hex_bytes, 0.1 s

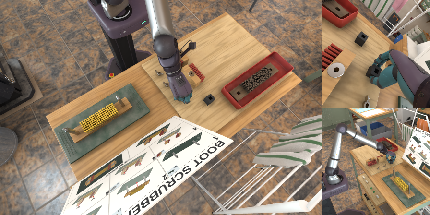R 94 622 268, 0 100 0, 56 0 -83, 27, tips 15 25 124, 23 67 126, 7 67 125, -10 40 61, -21 40 55. Base. Camera 660, 1 95 32, 100 -1 0

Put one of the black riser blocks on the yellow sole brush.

7B07EA77A800800800E098008008008008008008008008008008008007FC8027F0800800800
